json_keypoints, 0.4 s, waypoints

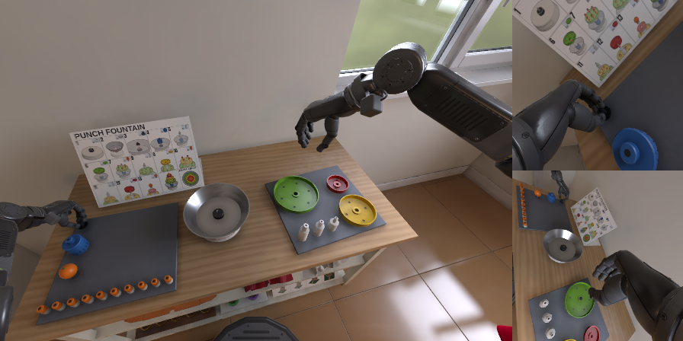R 476 -138 1133, 0 0 -100, 50 87 0, 23, tips 15 28 124, 21 65 125, 4 66 125, -12 66 121, -27 68 109. L 454 640 791, 0 0 -100, -100 1 0, 6, tips 15 -36 124, 24 -59 125, 6 -56 125, -10 -40 60, -21 -40 54. Base. Head 0 46. Camera 75 2 1457, 69 0 -72, 0 -100 0
{"right": {"points": [475.6, -138.9, 1252.5, 465.0, -156.9, 1132.5, 486.2, -120.0, 1132.6], "thumb": [15.1, 28.0, 124.3], "index": [21.0, 65.5, 125.2], "middle": [3.8, 65.5, 125.3], "ring": [-12.2, 66.1, 121.2], "little": [-27.5, 67.8, 108.8]}, "left": {"points": [454.1, 640.6, 911.1, 441.1, 640.5, 791.1, 467.5, 640.4, 791.1], "thumb": [15.4, -36.2, 123.9], "index": [23.7, -58.8, 125.2], "middle": [6.3, -56.3, 125.0], "ring": [-9.6, -40.1, 59.7], "little": [-21.2, -39.7, 54.1]}, "base": [0.0, 0.0, 0.000], "head": [0.001, 0.800]}

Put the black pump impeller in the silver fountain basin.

{"right": {"points": [475.2, -139.0, 1252.0, 464.7, -157.0, 1131.9, 485.9, -120.0, 1132.0], "index": [21.2, 65.2, 125.8], "middle": [3.7, 65.5, 125.3], "ring": [-12.2, 66.1, 121.3], "little": [-27.6, 67.8, 108.8]}, "left": {"points": [459.6, 579.7, 943.0, 448.8, 580.1, 823.0, 468.8, 579.9, 822.9], "thumb": [16.2, -45.3, 121.0], "index": [22.9, -54.4, 123.8], "middle": [6.1, -53.1, 123.4], "ring": [-9.6, -41.0, 56.7], "little": [-21.2, -40.7, 52.1]}, "base": [0.1, 0.2, 0.000], "head": [0.000, 0.795]}
